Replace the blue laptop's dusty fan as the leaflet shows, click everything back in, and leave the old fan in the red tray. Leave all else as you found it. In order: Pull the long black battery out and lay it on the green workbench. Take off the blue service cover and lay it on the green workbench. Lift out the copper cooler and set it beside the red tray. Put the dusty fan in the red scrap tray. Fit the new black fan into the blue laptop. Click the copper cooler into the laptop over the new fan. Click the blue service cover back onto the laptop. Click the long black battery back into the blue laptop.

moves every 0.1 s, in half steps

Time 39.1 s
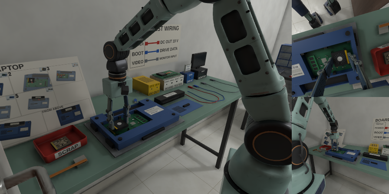C525 R478598403499600500424499434055e539482360

R500504502
R500510502
R500514500
R500516500
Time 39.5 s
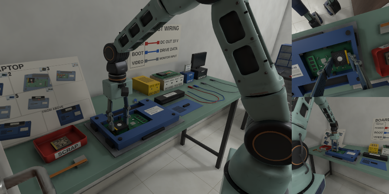C525 R478600404499600500425499434055e538483361

R500516500
R500514500
hold
hold
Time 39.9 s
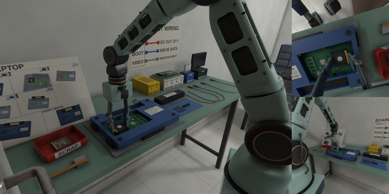C525 R478602404500600500425500434055e537483361

hold
R500504500
R500502500500500500510
R500500500
hold
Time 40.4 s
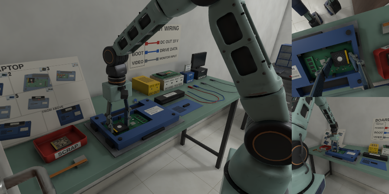C525 R478602404500600500425500434065e537483361

hold
R500498500
R500482500
R500466498
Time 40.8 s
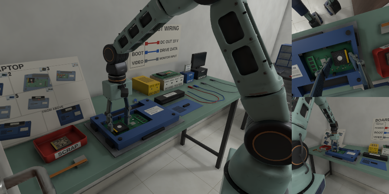C525 R478599404500600500425500434065e538483361

R495462488
R484470473500494500489
R474480456500470500500
R467488444500446500500
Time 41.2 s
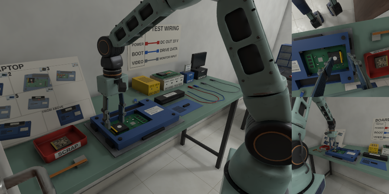C525 R474593396500600500436500424054e540481358

R464494439500432500500
R465496442500428500500
R469498445500428500500
R469500445500426500500
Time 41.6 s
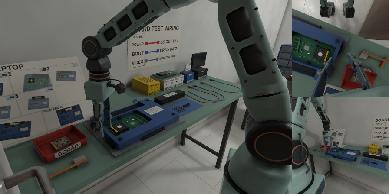C525 R466592384500600500485500401054e539481356

R467502444500426500500
R467502444500426500500
R467502444500428500500
R467504444500430500500
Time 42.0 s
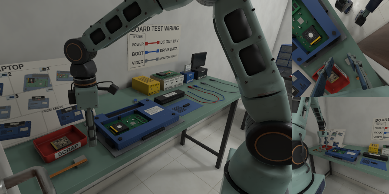C525 R459593371500600500541500409054e536482355

R465512442500440500500
R467518442500452500500
R479524462500474500500
R490526483
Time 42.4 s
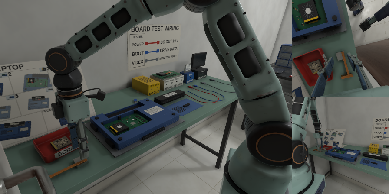C525 R453597361501600501566500425054e530485355

R497518495
R499506498500500502500
hold
hold
hold
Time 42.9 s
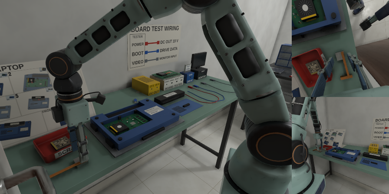C525 R453599361500600500566500425054e529486355

R500510502
R500520502
R500524500
R500522500
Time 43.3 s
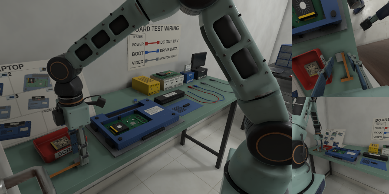C525 R453602361500600500566500425054e528487355

R500518500
R500514500
hold
hold
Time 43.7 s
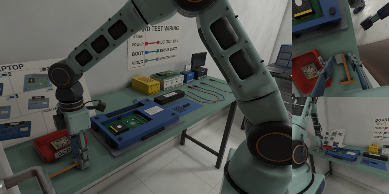C525 R453605361500600500566500425054e527488356

R500500500500500500460
R500500500500500500460
R500500500500500500460
R500500500500500500460
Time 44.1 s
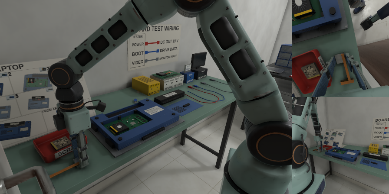C525 R453605361500600500566500425035e527488356

R500500500500500500464
hold
hold
R500490500
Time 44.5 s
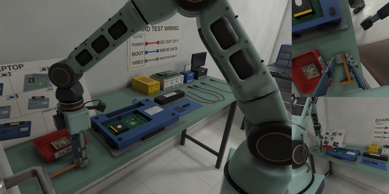C525 R453605361500600500566500425035e527488356

R500478500
R500470500
R500470500
R500480500
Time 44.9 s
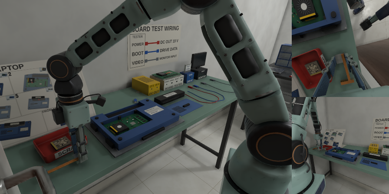C525 R453600361500600500566500425035e529486355

hold
hold
hold
R506482508
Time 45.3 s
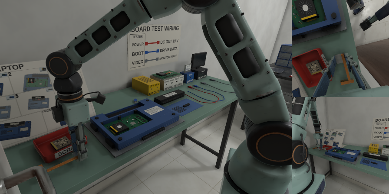C525 R453598361500600500566500425035e529486355

R514466520
R532462545
R548470570
R559480583
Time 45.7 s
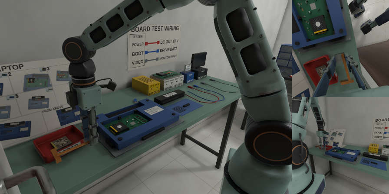C525 R461591373499600500566501425035e537482356

R564490589
R566498591
R564500590
R563500592
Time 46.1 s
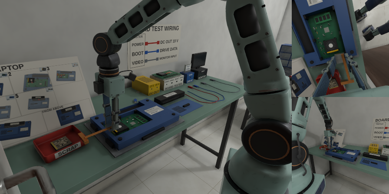C525 R475590393499600500566500425035e545479360

R565502593
R562504588
R559508583
R546516563
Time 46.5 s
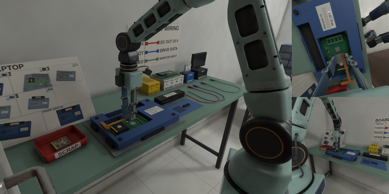C525 R489592411499600500566500425035e550479365

R527524540
R512524518
R503518505
R500510500
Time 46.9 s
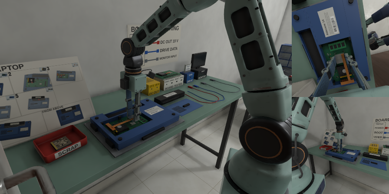C525 R491597415500600500566500425035e550480368

R500504500
hold
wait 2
R498502500
R498508500
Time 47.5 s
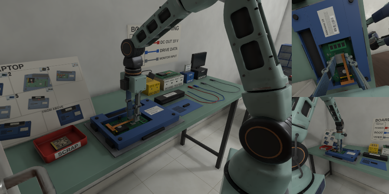C525 R491597415500600500566500425035e550481369

R498512500
R500514500
R500514500
R500514500
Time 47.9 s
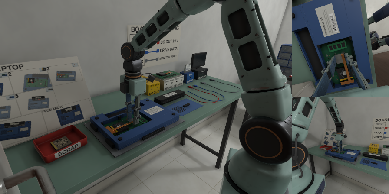C525 R491600415500600500566500425035e549481370

R500512500
R500516500
R500520500
R500524500
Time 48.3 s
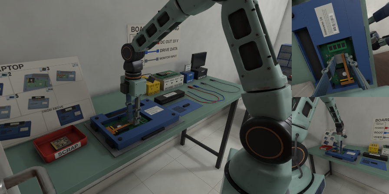C525 R491601415499600500566501425035e548482370

R498524500
hold
hold
R498516500
R498510500
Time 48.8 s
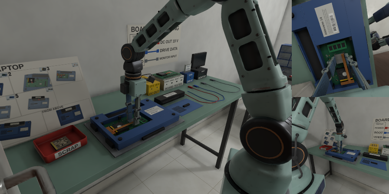C525 R491601415500600500566501425035e548482370

R498502500
R498496500
hold
hold
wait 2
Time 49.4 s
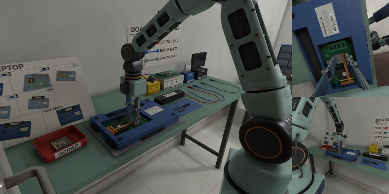C525 R491601415500600500566501425035e548482370

hold
R498496500500502500519
hold
hold
R502500500498500500500
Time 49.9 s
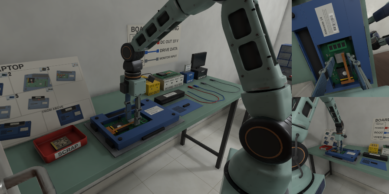C525 R491600415499600501565501424053e548481370

hold
R500500500
R500492500
R500476500
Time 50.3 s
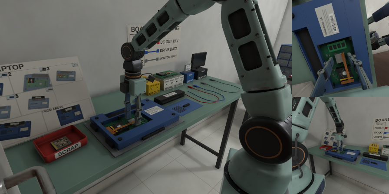C525 R491600415500600500565500424054e549481370

R509468506
R524472519
R546480537500500500480
R567486552
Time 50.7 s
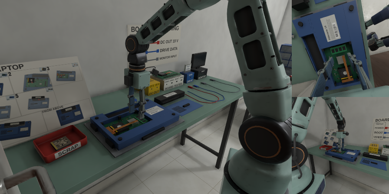C525 R496593419499600500565501424054e553479368

R582492560
R585498565
R585500565500500498500
R587500565
